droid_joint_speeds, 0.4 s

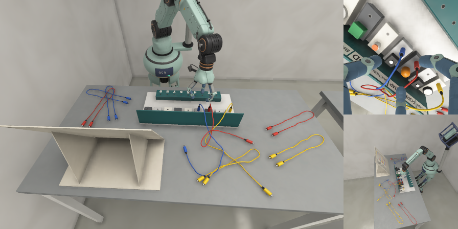R joints -17 33 73 -9 60 -75, 582 156 141, 12 -6 -99, -10 99 -7, 66, tips 0 -42 143, 35 20 143, -35 21 144. Torso joints 255. Base. Camera 1178 -41 688, -67 5 -74, 10 99 -2

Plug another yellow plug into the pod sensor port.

[-0.01, -0.07, -0.13, 0.01, 0.20, -0.03, 0.53, 0.000, 0.000, 0.000, 0.000, 0.000, 0.000, 0.000, 0.000, 0.000, 0.000, 0.000, 0.000, 0.000]
